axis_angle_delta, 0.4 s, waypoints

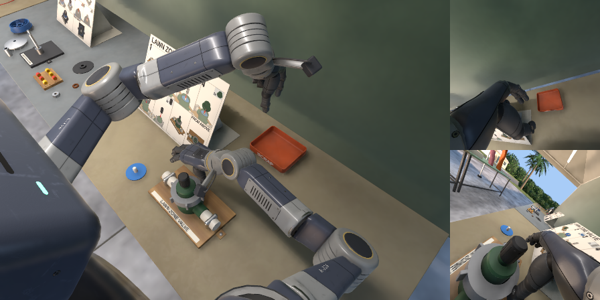R 460 127 100, 7 32 -95, 21 92 32, 96, tips 15 -17 121, 21 107 123, 4 108 124, -13 109 121, -28 104 102. L 569 -75 363, 0 0 -100, -100 0 0, 46, tips 15 -17 124, 24 -77 125, 7 -78 125, -10 -40 67, -21 -39 60. Base. Camera 57 -209 831, 56 28 -78, 41 -91 -4

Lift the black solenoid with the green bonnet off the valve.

right position: 0.7 6.0 0.1; rotation: 0.04 -0.07 -1.00 4.5; thumb: -0.1 0.6 0.2; middle: 0.0 0.0 0.0; ring: 0.0 0.1 0.0; little: 0.0 0.2 -0.1
left position: 0.0 0.1 0.0; gripper: 4.6; thumb: 0.0 0.0 0.0; index: 0.0 0.0 0.0; middle: 0.0 0.0 0.0; ring: 0.0 0.0 0.0; little: 0.1 0.0 0.0
base: 0.0 0.0 0.0
